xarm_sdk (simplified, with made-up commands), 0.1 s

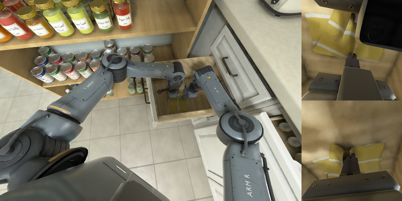R 596 -29 487, -9 11 -99, -81 -58 0, 2. L 541 58 487, 4 -7 -100, -83 -56 1, 2. Base. Head 31 69. Camera 208 29 1184, 31 19 -93, 52 -85 0
right.set_servo_cartesian([595.6, -29.3, 486.7, 179.8, 8.1, -54.3])
right.set_gripper_position(20)
left.set_servo_cartesian([540.8, 58.1, 486.5, 179.7, -4.4, -55.6])
left.set_gripper_position(19)
base.move(0.0, 0.0, 0.0)
head.move(31.4, 68.8)

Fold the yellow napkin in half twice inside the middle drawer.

right.set_servo_cartesian([596.0, -28.0, 478.7, 179.8, 8.6, -53.8])
right.set_gripper_position(0)
left.set_servo_cartesian([539.3, 60.6, 477.6, 179.7, -3.9, -55.1])
left.set_gripper_position(0)
